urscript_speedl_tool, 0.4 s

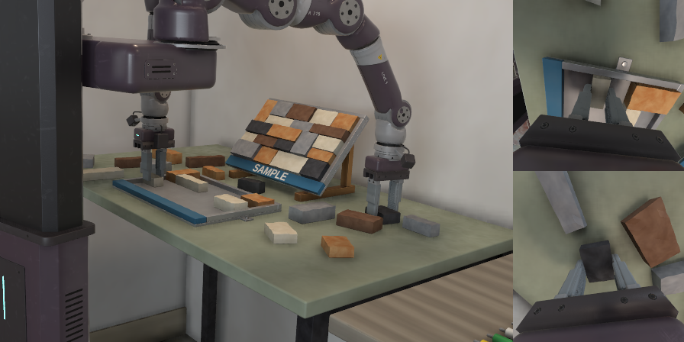R 311 386 1408, -1 100 0, -89 -1 -46, 48. L -250 380 1609, 0 100 0, 78 1 63, 28. Base. Camera 413, 1 22 98, 100 -5 0

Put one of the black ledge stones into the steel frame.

speedl(in_tool([0.000, 0.000, 0.000, 0.00, 0.00, 0.00]), a=5) # right
rq_move(160) # right
speedl(in_tool([0.000, 0.000, 0.002, -0.01, 0.02, 0.00]), a=5) # left
rq_move(138) # left
set_base([0.000, 0.000, 0.000])
